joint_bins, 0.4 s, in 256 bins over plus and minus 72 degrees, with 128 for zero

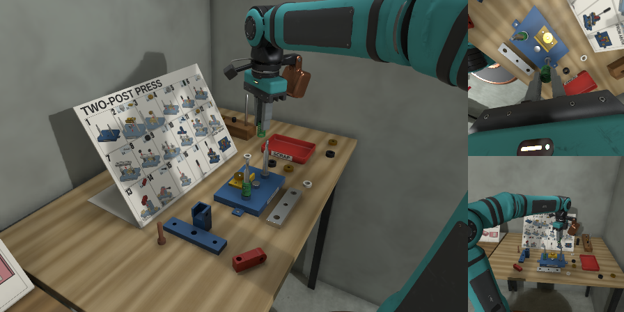R joints 51 -13 112 1 82 85, 355 -354 189, 0 1 -100, 70 -72 0, 19. Camera 245 383 530, 20 -84 -51, -97 -24 1

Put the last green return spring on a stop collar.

130 128 129 128 127 126 1
